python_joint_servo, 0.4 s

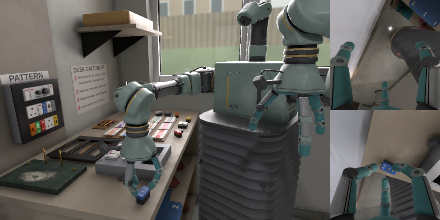R joints 83 20 -77 85 -141 124 -1, 546 -81 57, 0 0 -100, -93 -36 0, 39, tips 0 -28 146, 24 14 147, -24 14 147. L joints 121 50 -92 124 -102 119 -55, 360 222 228, 0 0 -100, 0 -100 0, 142, tips 0 82 147, 71 -41 147, -71 -41 147. Torso joints 243. Base. Camera 860 338 398, -68 -69 -24, -70 71 -3
right.servo_j([1.453, 0.348, -1.351, 1.480, -2.457, 2.158, -0.010])
right.gripper.move(0.039)
right.move_thumb(0.000, -0.028, 0.146)
right.move_index(0.024, 0.014, 0.147)
right.move_middle(-0.024, 0.014, 0.147)
left.servo_j([2.115, 0.881, -1.609, 2.172, -1.777, 2.082, -0.963])
left.gripper.move(0.142)
left.move_thumb(0.000, 0.082, 0.147)
left.move_index(0.071, -0.041, 0.147)
left.move_middle(-0.071, -0.041, 0.147)
torso.move(0.243)
base.move(0.000, 0.000, 0.000)

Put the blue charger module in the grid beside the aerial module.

right.servo_j([1.412, 0.350, -1.339, 1.477, -2.477, 2.140, -0.028])
right.gripper.move(0.040)
right.move_index(0.023, 0.014, 0.146)
right.move_middle(-0.023, 0.014, 0.146)
left.servo_j([2.114, 0.881, -1.609, 2.172, -1.778, 2.080, -0.962])
